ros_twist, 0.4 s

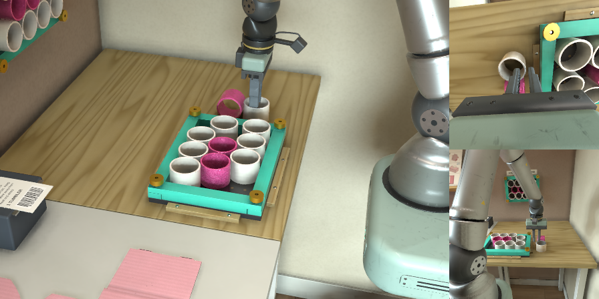R 407 -197 68, 0 0 -100, 0 100 0, 16. Camera 203 1015 747, 18 -81 -55, -97 -23 3

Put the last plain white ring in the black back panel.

twist: {linear: {x: 0.002, y: 0.002, z: -0.029}, angular: {x: 0.00, y: 0.00, z: 0.00}}
gripper: {position: 0.016}
